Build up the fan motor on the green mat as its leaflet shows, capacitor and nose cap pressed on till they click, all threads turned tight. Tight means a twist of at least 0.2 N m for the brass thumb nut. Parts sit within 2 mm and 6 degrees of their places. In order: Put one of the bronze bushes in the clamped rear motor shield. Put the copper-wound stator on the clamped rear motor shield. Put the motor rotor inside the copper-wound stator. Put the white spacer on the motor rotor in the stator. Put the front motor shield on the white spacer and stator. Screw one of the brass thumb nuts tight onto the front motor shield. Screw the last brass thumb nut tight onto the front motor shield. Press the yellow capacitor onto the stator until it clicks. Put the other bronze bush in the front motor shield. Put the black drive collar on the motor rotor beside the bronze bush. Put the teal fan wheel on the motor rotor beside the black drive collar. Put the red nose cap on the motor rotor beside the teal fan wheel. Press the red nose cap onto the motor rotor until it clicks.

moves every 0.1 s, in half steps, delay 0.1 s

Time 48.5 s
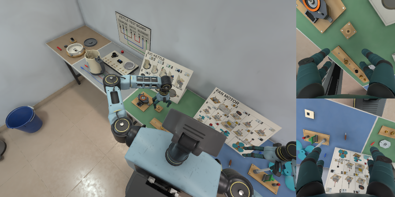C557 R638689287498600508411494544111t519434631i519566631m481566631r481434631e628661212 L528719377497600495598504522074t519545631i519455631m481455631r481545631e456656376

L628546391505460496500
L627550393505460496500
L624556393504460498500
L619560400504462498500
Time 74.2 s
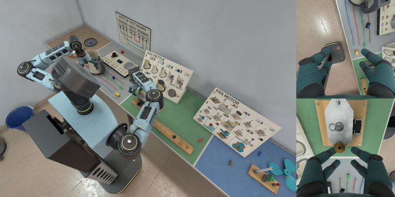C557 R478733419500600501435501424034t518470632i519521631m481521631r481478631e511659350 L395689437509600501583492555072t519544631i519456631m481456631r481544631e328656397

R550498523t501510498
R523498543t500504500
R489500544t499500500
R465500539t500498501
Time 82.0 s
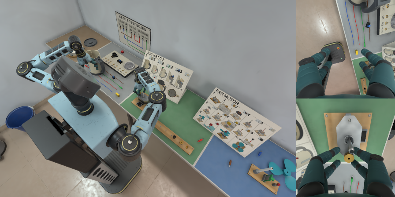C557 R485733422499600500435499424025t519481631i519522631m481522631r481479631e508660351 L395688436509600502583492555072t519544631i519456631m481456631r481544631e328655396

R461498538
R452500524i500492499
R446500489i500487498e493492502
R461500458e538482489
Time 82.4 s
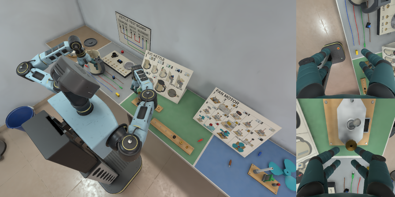C557 R477733426500600500434500424029t519478631i519524631m481522631r481479631e500662355 L395689437509600501583492555072t519544631i519456631m481456631r481544631e328655397

R496498446i500497500
R526498449
R540498455i500501501
R547500471t501508499i500501500
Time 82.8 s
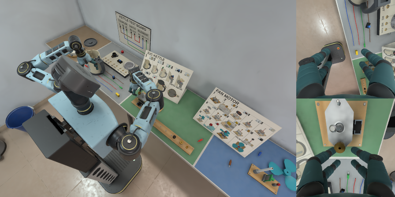C557 R478733419500600501435501424034t518470632i519521631m481522631r481479631e510659351 L395689437509600501583492555072t519544631i519456631m481456631r481544631e328656397

R552498507t501510498
R539498537t500507499
R506500545t500501500
R474500541t500499500
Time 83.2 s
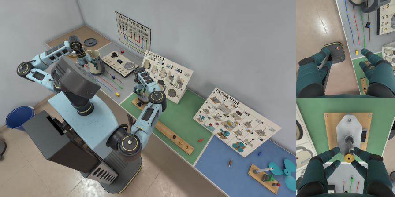C557 R485733422500600500435499424025t519480631i519522631m481522631r481479631e508660352 L395688436509600502583492555072t519544631i519456631m481456631r481544631e328656397

R458498539t500498500
R449498524i500492499
R444500488i500487498e495488504
R463500457i500490498e541482486
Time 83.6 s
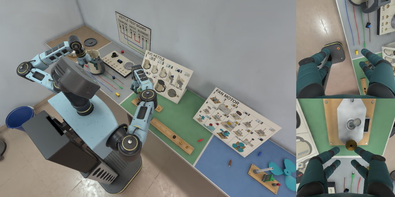C557 R476733426500600500435500424029t519479631i519524632m481522631r481479631e500661355 L395689437509600501583492555072t519544631i519456631m481456631r481544631e328656397

R497498445i500497499
R526496449
R540498455i500502501
R549500472t501508499
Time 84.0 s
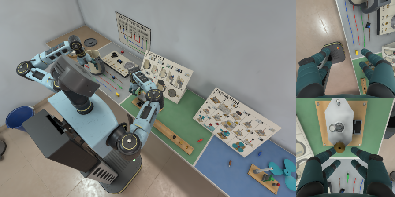C557 R478733419500600501435501424034t518470632i519520631m481522631r481479631e510659351 L395689437509600501583492555072t519544631i519456631m481456631r481544631e328655396

R555498507t501511498i500501500
R539498537t501508499
R503500545t500501500
R473500542
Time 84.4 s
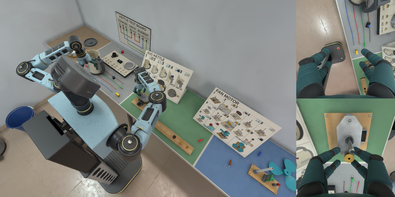C557 R485733422499600500435499424025t519481631i519522631m481522631r481479631e508660351 L395688436509600502583492555072t519544631i519456631m481456631r481544631e328655396

R461498538t500498500
R447498523i500492499
R443500489t500499500i500486498e495488504
R460500460i500488498e538482489
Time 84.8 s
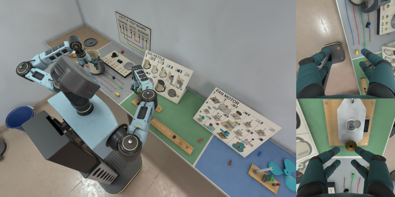C557 R476733426500600500435500424028t519479631i519523631m481522631r481479631e500661355 L395689437509600501583492555072t519544631i519456631m481456631r481544631e328655396

R497498448i500497500
R526496449i500501500
R541498453
R549500472t501507499
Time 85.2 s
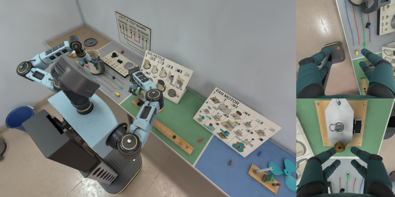C557 R478733419500600501435501424034t517470632i519521631m481522631r481479631e510658351 L395689437509600501583492555072t519544631i519456631m481456631r481544631e328655397

R554498506t502511498
R538498536
R505500544t500501500
R474500541
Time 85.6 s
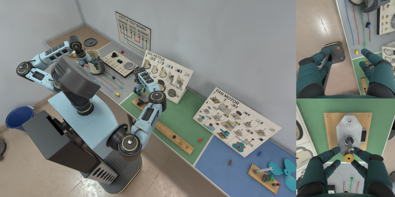C557 R485733422500600500435499424025t519480631i519522631m481522631r481479631e508660351 L395688436509600502583492555072t519544631i519456631m481456631r481544631e328655396

R460498540t499498500
R443498525t500499500
R438500493i500487498e490494507
R459500461501502498500i500489498e537482488
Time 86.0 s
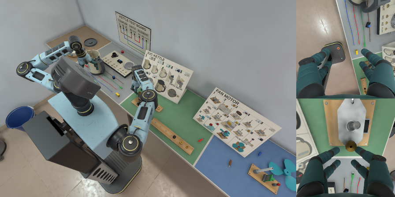C557 R476733426500600500435500424029t519479631i519524631m481522631r481479631e500661355 L395689436509600501583492555072t519544631i519456631m481456631r481544631e328655396

R497498448i500496500
R529496449i500500501
R541498453i500502501
R539502469i500501500
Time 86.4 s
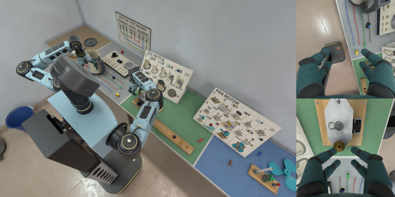C557 R478733419500600501435501424035t517470632i519521631m481522631r481479631e510658351 L395689437509600501583492555072t519544631i519456631m481456631r481544631e328655396

R516500505t502511498
R498500526500478500500t501509498
R488500519500436500500
R488500499500398500500e495500504
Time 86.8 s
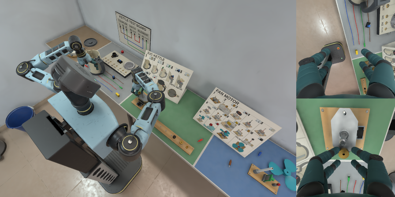C557 R480733421500600500445500416025t519480631i519521631m481522631r481479631e508660352 L395688436509600502583492555072t519544631i519456631m481456631r481544631e328655396

R492498484500378500500e510494497
R497498480500396500500t499501500
R499498484500438500500
R499498492500474500500t499500500
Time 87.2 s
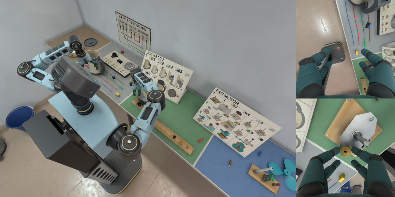C557 R479733419500600500504500400024t519480631i519521631m481522631r481479631e510659351 L395688436509600502583492555072t519544631i519456631m481456631r481544631e328656397

hold
Rt499500500
hold
Rt500499500i500495500m500494500r500506500
hold
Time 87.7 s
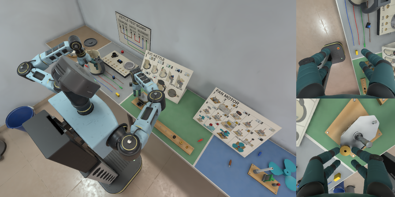C557 R478733418500600500507500400025t518480631i519521631m481522631r481479631e510659351 L395688436509600501583492555072t519544631i519456631m481456631r481544631e328656397

Ri500495500r500506500
Ri500499500m500494500r500506500
Rm500494500r500506500
Rr500506500
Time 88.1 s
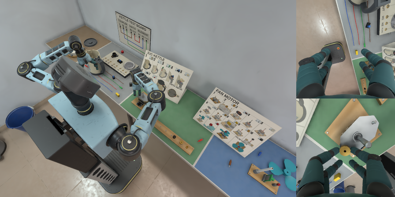C557 R479733418500600500507500400023t518479631i519518632m481515631r481486632e510659351 L395688436509600502583492555072t519544631i519456631m481456631r481544631e328656397

Rm500494500r500506500
Rm500494500r500506500
Rm500494500r500506500
Rt500504499i500492497m500493497r500507497
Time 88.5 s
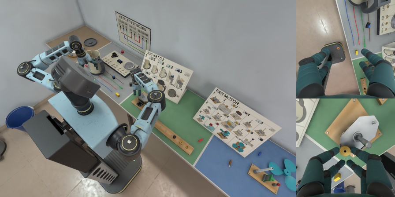C557 R479733418500600500507500400023t518479631i519518632m481508631r481493632e510659351 L395688436509600501583492555072t519544631i519456631m481456631r481544631e328656397

Rt500515495i500476490m500479488r500521487
Rt500524489i500463478m500467475r500533474
Rt500526487i500461474m500465471r500536470
Rt501526487i500461474m500464471
Rm500465472
Rr500535471
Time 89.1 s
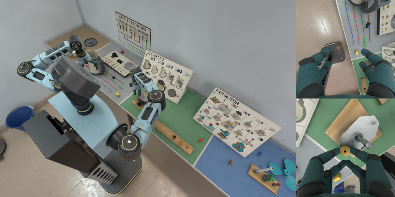C557 R479734418500600500507500400017t518482630i519516631m481505630r481496630e510659351 L395688436509600501583492555072t519544631i519456631m481456631r481544631e328656397

Rt500525488
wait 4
R498496499
hold
hold
R499498502502520501500
R499498504500538500500
R501498506501550498500
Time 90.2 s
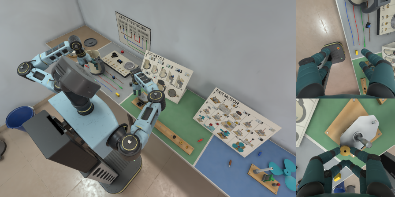C557 R479734419500600500501500400018t518482630i519516631m481505630r481496630e509660351 L395688436509600502583492555072t519544631i519456631m481456631r481544631e328656397

R500498507501554498500
R500498507502554501500
R498496509502554501500e488498506
R500498507500554500500e488496503
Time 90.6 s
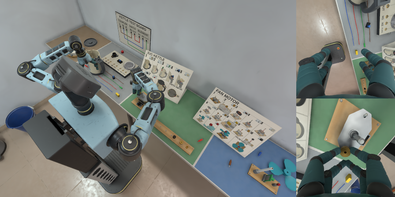C557 R479734420500600500470500405017t518483629i519516631m481505630r481496630e508660352 L395688436509600502583492555072t519544631i519456631m481456631r481544631e328656397

R500498507500552500500
R501498506500538500500
hold
hold
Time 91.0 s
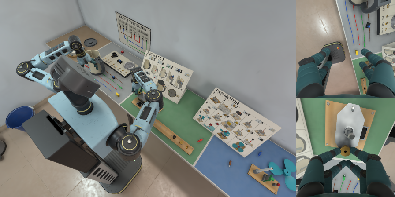C557 R479733421500600499445499416017t518483630i519516631m481505630r481496630e507660352 L395688436509600501583492555072t519544631i519456631m481456631r481544631e328655396

hold
hold
R500498500501510498500
R502498501501518498500
R502498501501524498500
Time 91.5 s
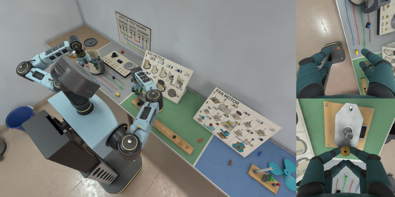C557 R479733421500600500442500418017t518483630i519516631m481505630r481496630e506660352 L395688436509600502583492555072t519544631i519456631m481456631r481544631e328655396

R502498501502524501500
R502498501502518501500
hold
hold
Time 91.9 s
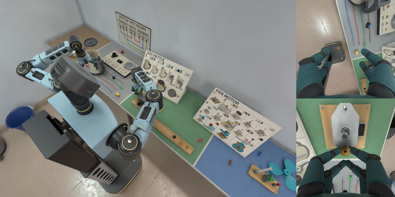C557 R480733422500600500433500426017t518483630i519516631m481505630r481496630e507660352 L395688436509600502583492555072t519544631i519456631m481456631r481544631e328655396

hold
Rt501518492i500468482m500472481r500528480
Rt500506498i500488496m500490495r500511495
Rt500499500i500501500m500501500r500499500
Rt500497500i500503500m500503500r500497500
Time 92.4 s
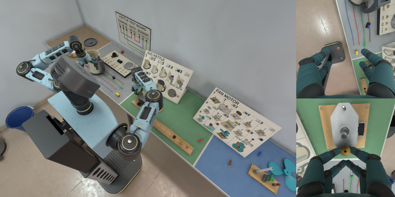C557 R480733422500600500432500426019t517482630i519518631m481507631r481495631e506660352 L395688436509600502583492555072t519544631i519456631m481456631r481544631e328655396

Rt500495500i500504500m500504500r500495500
Rt501492501i500506500m500514500r500485500
Rt501495501i500505499
Rt501500501i500502499m500511500r500488500
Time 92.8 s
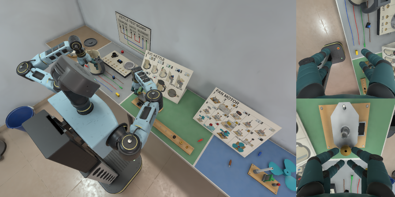C557 R480733422500600500432500427032t518475630i519523631m481517631r481484631e506660352 L395688436509600501583492555072t519544631i519456631m481456631r481544631e328655396

Ri500499500
Rt500503500
hold
hold
R500468497t500498500i500502500m500503500r500498500
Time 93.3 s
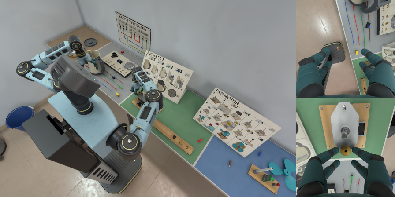C557 R480733422500600500432500427029t518477631i519523631m481522631r481478631e507660352 L395688436509600501583492555072t519544631i519456631m481456631r481544631e328655396

R501438496
R502416494m500502500r500498500e514454498
R509416484500504500500e523454493
R529430462500512500500e549456475
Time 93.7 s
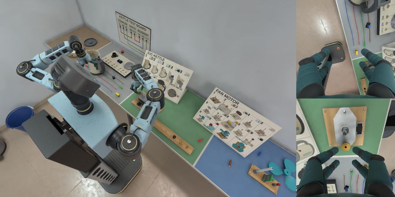C557 R480723422500600501432501427032t518476631i519524631m481524631r481476631e510653351 L395688436509600501583492555072t519544631i519456631m481456631r481544631e328655397

R552450434500524500500e576462453 Le500498500
R580472405497534500500e600466425
R597488385497540500500
R604500376497544500500
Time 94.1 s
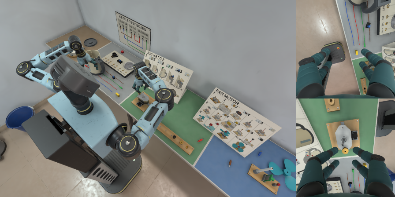C557 R490715410500600501422501438033t518475631i519525631m481524631r481476631e526647339 L395689436509600501583492555072t519544631i519456631m481456631r481544631e328656397

R604510373497544500500
R604516373497546500500e579494377
R604522373497546500500e565494371
R604526373497546500500
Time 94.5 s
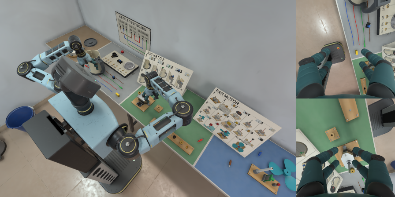C557 R508717389501600502408501461033t518475631i519525631m481524631r481476631e542645317 L395688436509600501583492555072t519544631i519456631m481456631r481544631e328655396

R604530373496544502500
R606532374497544500500
R606534374497544500500
R603538375497546500500e502516366
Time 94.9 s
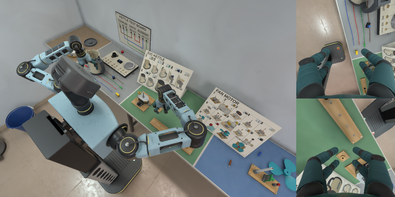C557 R527722368500600501401500487033t518475631i519525631m481524631r481476631e548648292 L395688436509600501583492555072t519544631i519456631m481456631r481544631e328655396

R603542375497546500500e490516377
R602546376497544500500e482518381
R599550379498542499500e476520393
R593556385498540499500
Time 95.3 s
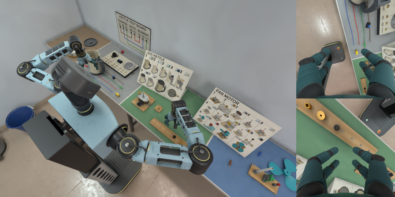C557 R545729347499600501401499514033t518475631i519525631m481524631r481476631e545651271 L395688436509600501583492555072t519544631i519456631m481456631r481544631e328655396

R582558399498536499500
R561554423498528499500
R539546452498518499500
R518530476
